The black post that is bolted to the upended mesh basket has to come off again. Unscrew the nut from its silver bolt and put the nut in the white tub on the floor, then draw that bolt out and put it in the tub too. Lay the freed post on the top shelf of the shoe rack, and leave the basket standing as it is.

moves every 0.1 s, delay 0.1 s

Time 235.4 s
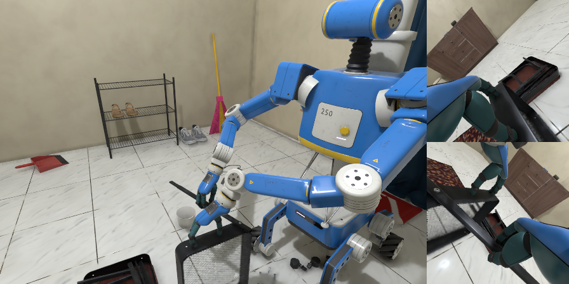C523 R495656453501600500424500435009t515534625i521559626m504558625e531593550 L493651405499600500588501547078t515500624i521407626m504407625e589586379

R550498521501539500500
R537501512501528500500
R515508503501511500500i500498500
R494513497501495500500t500503499
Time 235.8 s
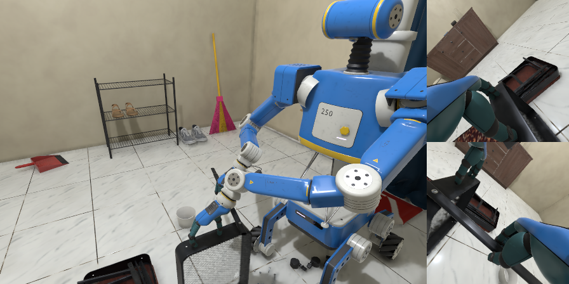C523 R514655463500600499402500481008t515535625i521558625m504558625e549606552 L493651405499600500588501547078t515500624i521407626m504407625e589586379

R472509491501480500500e475480504
R458503484501469500500i500499500
R448499474501460500500i500501500
R446498463500455499500
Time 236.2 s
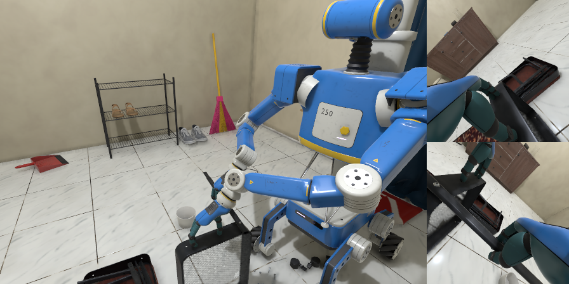C523 R506659460500600500407500462005t515537624i521556625m504558625e542601552 L493651405499600500588501547078t515500624i521407626m504407625e589586379

R449496454499453499500
R456496449499454499500t500499500
R467495448499458500500
R476496449499462500500
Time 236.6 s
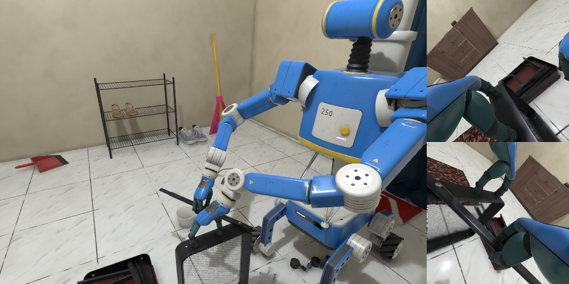C523 R487659444501600501446501416005t515537624i521557625m504558625e522588541 L493651405499600500588501547078t515500624i521407626m504407625e589586379

R484496451499465500500
R490497455499469500500
R496494469499479500500
R500491490499494500500
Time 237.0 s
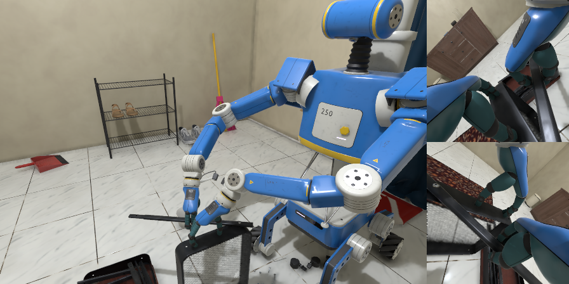C523 R480658426500600501490501400006t515536624i521557625m504558625e512583520 L493651405499600500588501547078t515500624i521407626m504407625e589586379

R502492516500510501500
R505496535500524501500
R513499547500532500500t500500501e515500555
R521499550499536499500e531519558
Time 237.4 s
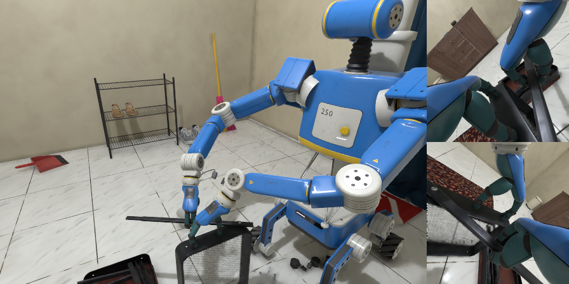C523 R481656431500600500478500403007t515536624i521558625m504558625e514581530 L493651405499600500588501547078t515500624i521407626m504407625e589586379

R527499550500539499500i500499500e542531555
R535499550500543500500e548533548
R544499548501547500500t500502499
R554499543500549500500
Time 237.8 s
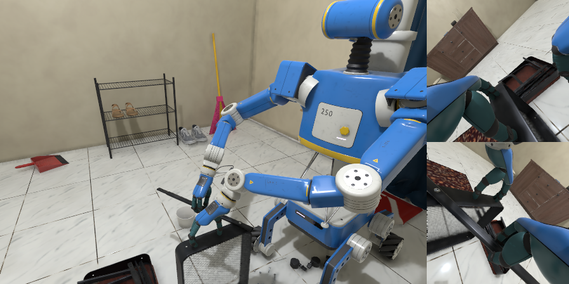C523 R490656448501600500437500422009t515534625i521559626m504558625e526590546 L493651405499600500588501547078t515500624i521407626m504407625e589586379

R556499533500546501500
R551499522501539501500t500502499i500498499
R538501512501528500500i500497499
R517508504501513499500t501503499
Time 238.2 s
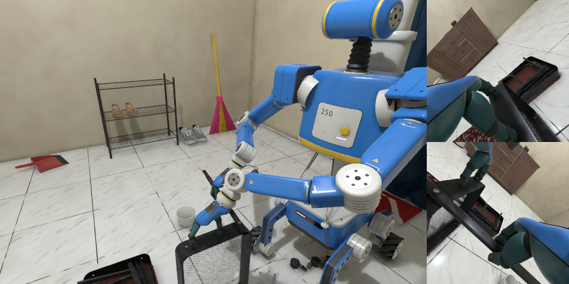C523 R510655462500600499404499471008t515535625i521559626m504558625e546604553 L493651405499600500588501547078t515500624i521407626m504407625e589586379

R496513498501497499500e496498498
R474509492501481500500e476482503
R459503484501470500500e462470503
R449499474500461500500t500502500i500501501e451464495
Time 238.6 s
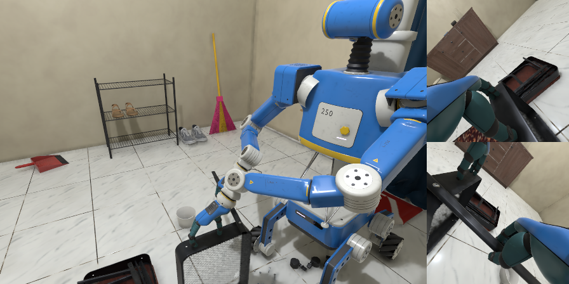C523 R511659462500600500404500474006t515536624i521556625m504558625e547605552 L493651405499600500588501547078t515500624i521407626m504407625e589586379

R451497471500461500500e452464488
R467496480499474500500e469477490
R486497491t500499500
hold
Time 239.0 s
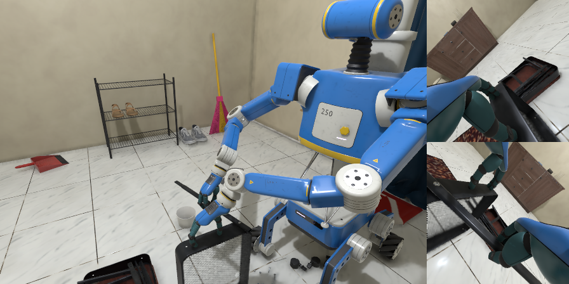C523 R494658453500600500425500434005t516538624i521558626m504558625e531593549 L493651405499600500588501547079t515500624i521407626m504407625e589586379

hold
R485500479500482500500
R470499459501465500500t499499500
R464496447500457500500
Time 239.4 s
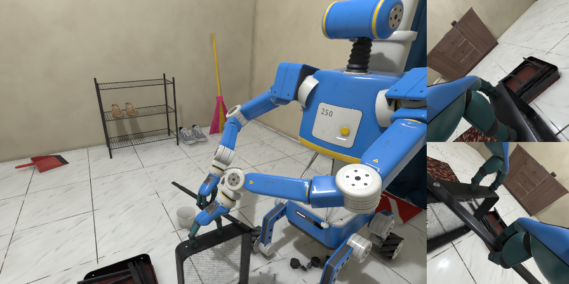C523 R493659451501600500431500428007t515535624i521557626m504558625e529592548 L493651405499600500588501547078t515500624i521407626m504406625e589586379

R473496447500460500500
R481495449499464500500t500501500
R488495452499468500500
R494495465499476500500
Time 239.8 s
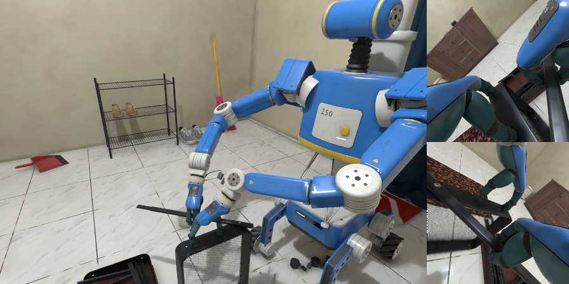C523 R481658431500600501478501403008t515535624i521557626m504558625e514583527 L493651405499600500588501547079t515500624i521407626m504407625e589586379

R499492487499490500500e496496485
R501491511500507501500
R504494532500521501500
R511498544500531500500i500500499e512497553
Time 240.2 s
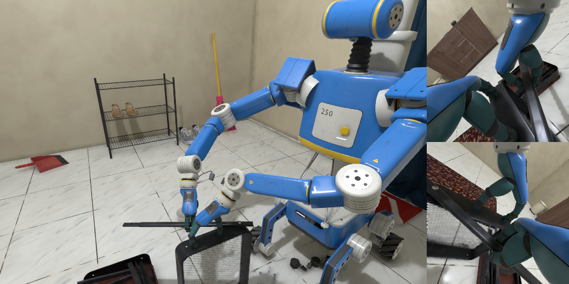C523 R480656426500600500490500400007t515535624i521558626m504558625e511580523 L493651405499600500588501547079t515500624i521407626m504407625e589586379

R519500550500536499500i500499499e527515559
R526499551500539499500e537525557
R534499551500543500500
R543499550500546500500t501501500
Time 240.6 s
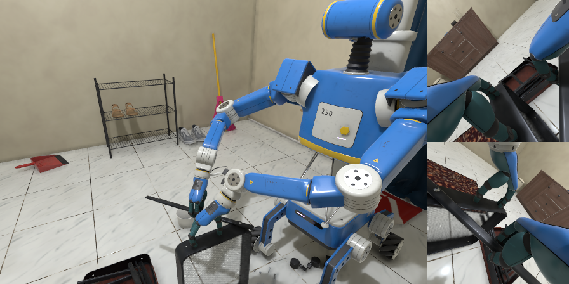C523 R486656442501600500451501413008t515535624i521559626m504558625e520585540 L493651405499600500588501547079t515500624i521407626m504407625e589586379

R553499544500548500500i499498499
R556499535500547501500
R553499524501542501500
R543500515501533500500t500502500
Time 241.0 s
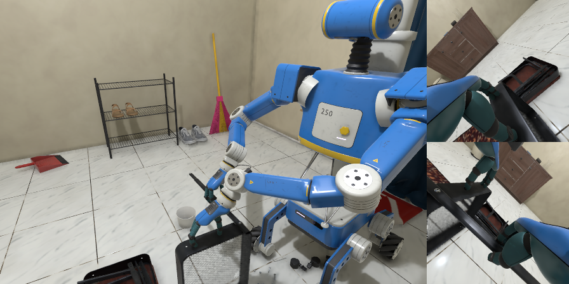C523 R504655459500600499410500456008t515535625i521558625m504558625e538597554 L493651405499600500588501547079t515500624i521407626m504407625e589586379

R521507506501516499500t500503499e516517492
R500514499501500499500e499501497
R477511493501484500500
R462504486501472500500i501499500
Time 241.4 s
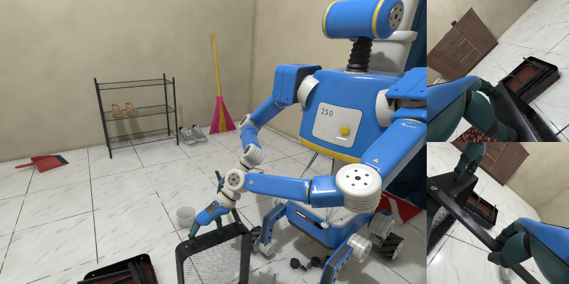C523 R513659463500600499402500480006t515536624i520557625m504558625e545603552 L493651405499600500588501547079t515500624i521407626m504407625e589586379

R450499476501462500500i501500501
R447498467500456499500
R449497457499453499500i500501500
R454496450499453500500t499500500
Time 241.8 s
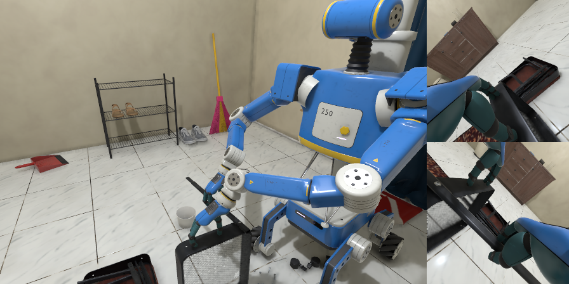C523 R498659455500600501420501441005t515537624i521557626m504558625e532594550 L493651405499600500588501547078t515500624i521407626m504407625e589586379

R464495448499458500500
R473495449499462500500t500499500
R481496451499465500500
R488496454499468500500
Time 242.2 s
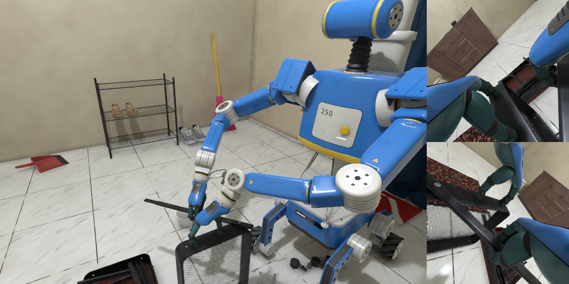C523 R483659436501600501465501406006t515537624i521558625m504558625e515582532 L493651405499600500588501547079t515500624i521407626m504407625e589586379

R494495463499475500500
R499492482499488500500
R501491506500503501500
R504494529500518501500
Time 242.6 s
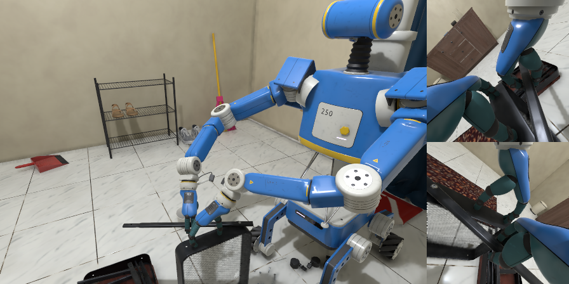C523 R480657422501600500497500400007t515536624i521558625m504558625e511582516 L493651405499600500588501547079t515500624i521407626m504407625e589586379

R509498542500529500500i500499500
R517499548500534499500e521507557
R523499549500537499500e532521556
R531499550500541500500t500501500i500498500e541528552
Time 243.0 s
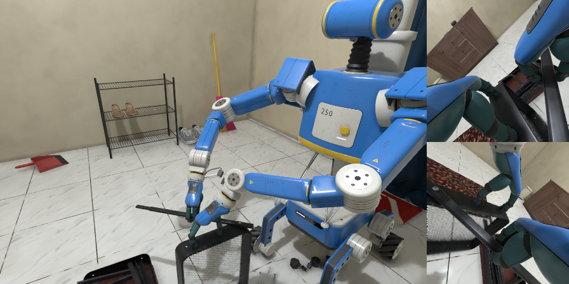C523 R483656436500600500466500406008t515535624i521559626m504558625e514580533 L493651405499600500588501547079t515500624i521407626m504407625e589586379

R540499549500545500500e549533546
R549499544500547501500i499497500
R555499538500548500500t500502500
R554498528501543500500
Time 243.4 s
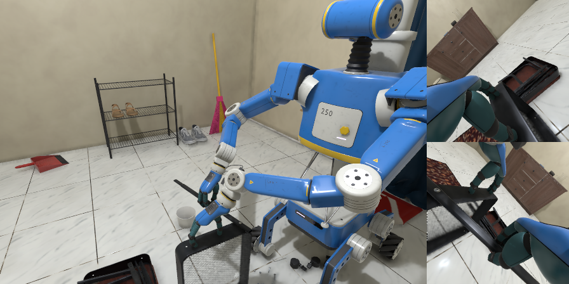C523 R497656455501600500421500439009t515534625i521559626m504558625e532592551 L493651405499600500588501547079t515500624i521407626m504407625e589586379

R547499518501536500500t501503500i500497499
R529505508501521500500t501504499
R508514501501505500500i500497498
R484513494501488500500t500505499
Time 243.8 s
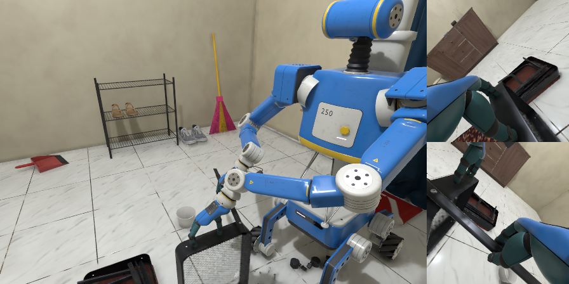C523 R515656463500600499401500483009t515534625i521558626m504558625e547605552 L493651405499600500588501547079t515500624i521407626m504407625e589586379

R466507489501475500500e470475503
R453500480501465500500i500501500e457465499
R447498471500459499500i500502501e451462489
R457497473499467500500e462470487
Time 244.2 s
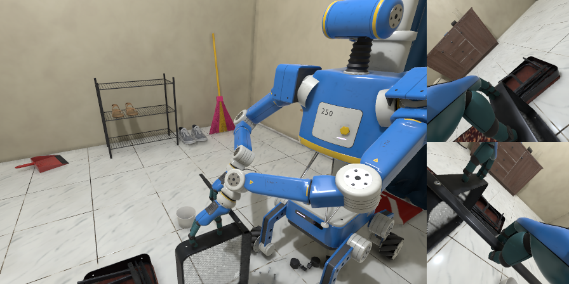C523 R504660460500600500410500457004t515538624i521556624m504558625e539598552 L493651405499600500588501547079t515500624i521407626m504407625e589586379

R477496486499483500500t501500500e480484492
R495498496t500498500
hold
hold
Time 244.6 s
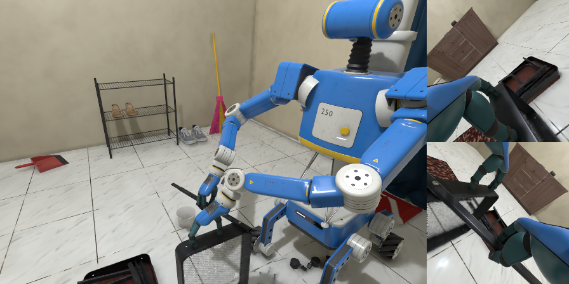C523 R493659453500600500426500433005t516538624i521558625m504558625e529591549 L493651405499600500588501547079t515500624i521407626m504407625e589586379

R485500479500482500500t500499500
R471499459500465499500
R465496448500459500500
R474495450500462500500
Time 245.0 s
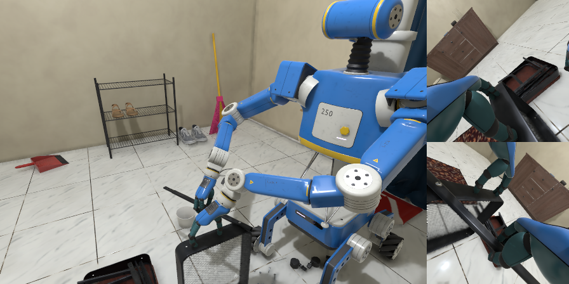C523 R488659446500600500442501418007t515535624i521557625m504558625e522587543 L493651405499600500588501547078t515500624i521407626m504406625e589586379

R481496452499465500500
R487496455499468500500
R494495463499475500500
R500492482499488500500
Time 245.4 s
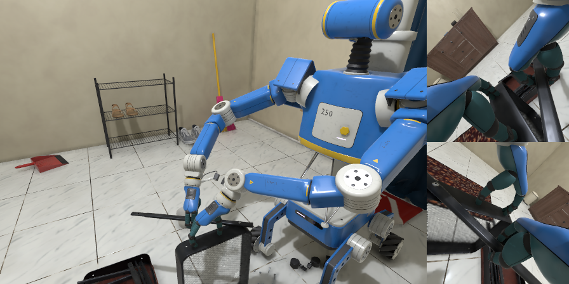C523 R480658427500600500486500401007t515535624i521557625m504558625e511581522 L493651405499600500588501547079t515500624i521407626m504407625e589586379

R501490505500503501500
R503494529501519501500
R509498542500529500500e509493550
R518500549499534499500i501499500e523510558
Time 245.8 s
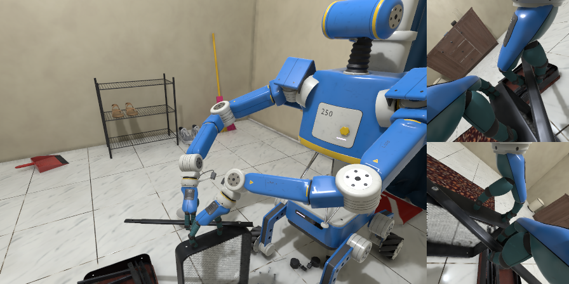C523 R480656429500600501482501402008t515535625i521558626m504558625e512578527 L493651405499600500588501547079t515500624i521407626m504407625e589586379

R523499548499536499500e533522556
R531499550500541500500t500501500e540527552
R540499549501545500500e548533545
R550499545501548500500t500502499
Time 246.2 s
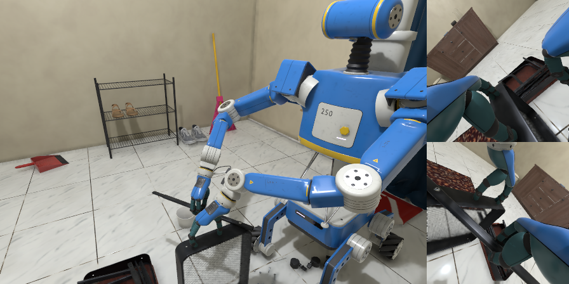C523 R488656446501600500443500418009t515535625i522559626m504558625e522585544 L493651405499600500588501547079t515500624i521407626m504407625e589586379

R556499539500548500500i499498499
R554498528500543501500t500503499
R547499517501536501500
R527505507501521500500i500498499
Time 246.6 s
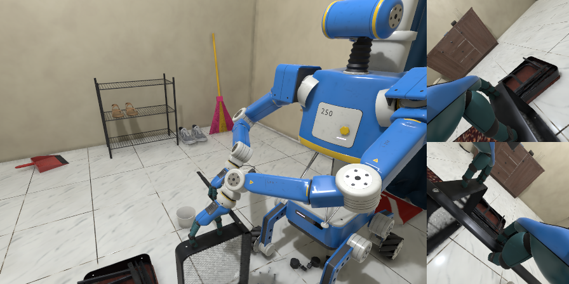C523 R508656461500600499406500466008t515535624i521558625m504558625e542599554 L493651405499600500588501547079t515500624i521407626m504407625e589586379

R507514501501505499500
R484514495501488500500t500503500
R467507489501475500500e470475503
R453501479501464500500i500500501
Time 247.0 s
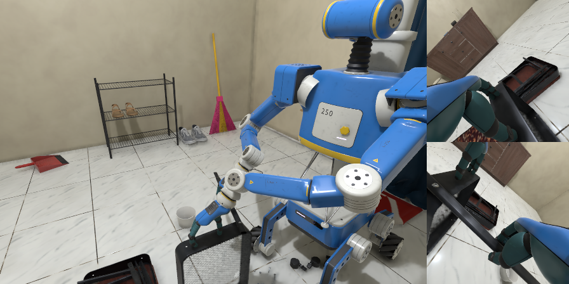C523 R513659463500600499402500478006t515536624i521557625m504558625e547605552 L493651405499600500588501547079t515500624i521407626m504407625e589586379

R447498470501458499500i500501501
R448497460500455499500
R451495451499453499500t500499500
R461495448499456500500
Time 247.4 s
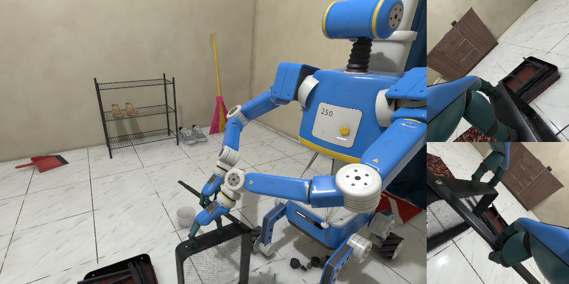C523 R492660450501600501432501427005t515537624i521557626m504558625e524588544 L493651405499600500588501547079t515500624i521407626m504407625e589586379

R470494449499460500500
R479496450499464500500
R485496453499468500500
R492496458499472500500
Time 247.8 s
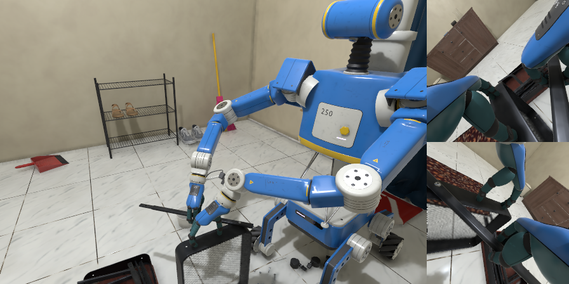C523 R482659433500600501473501404006t515536625i521557626m504558625e513581528 L493651405499600500588501547079t515500624i521407626m504407625e589586379

R498493476
R501490497499498500500
R503492523500514501500
R507496540500526500500
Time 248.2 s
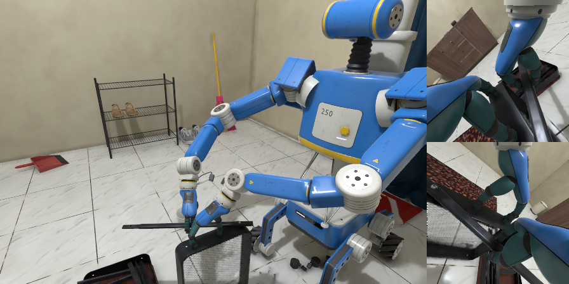C523 R480656423500600500496500400007t515536625i521558626m504558625e511581517 L493651405499600500588501547079t515500624i521407626m504407625e589586379

R515499548500533500500e517502556
R521499548500536499500e530519556
R529500549500540500500i500499499e539527554
R537499550500544500500e546532548
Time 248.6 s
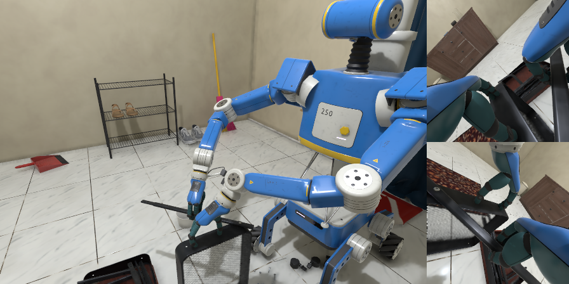C523 R485656439501600500458500409008t515535625i521559626m504558625e516582537 L493651405499600500588501547079t515500624i521407626m504407625e589586379

R547499547500547500500i500498499e552537538
R554499540500548500500t501501499
R555499531501545501500
R549499520501538501500
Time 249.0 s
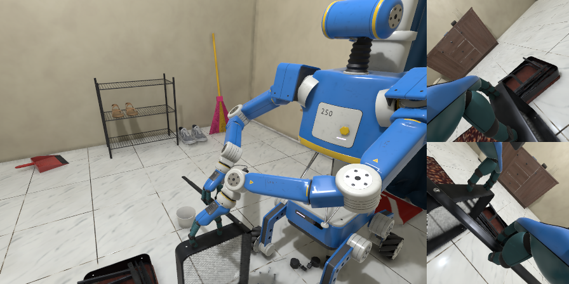C523 R501656458501600499414500449008t515535625i521558625m504558625e535595553 L493651405499600500588501547079t515500624i521407626m504407625e589586379

R534503510501525500500
R513511503501509499500
R491515497501493500500e492495500
R471510491501479500500t500502500
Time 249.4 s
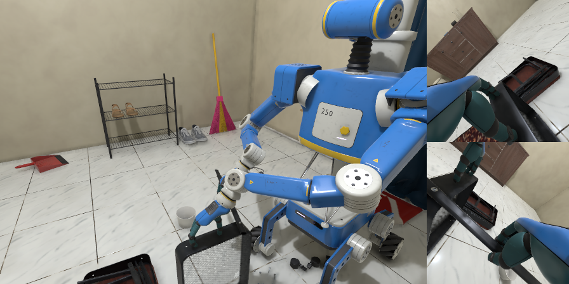C523 R515657463500600499401500483008t516535624i521558625m504558625e548606552 L493651405499600500588501547079t515500624i521407626m504407625e589586379

R457503482501468500500t500502500
R448498472500459499500i500501501
R453497471500462500500
R471496482499478500500t499501500
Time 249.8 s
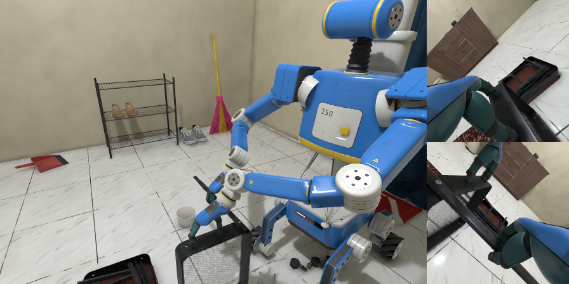C523 R501660457500600501415500448006t516536624i521557625m504558625e535596551 L493651405499600500588501547079t515500624i521407626m504407625e589586379

R490497493499492500500
Rt499499500
hold
R500500500
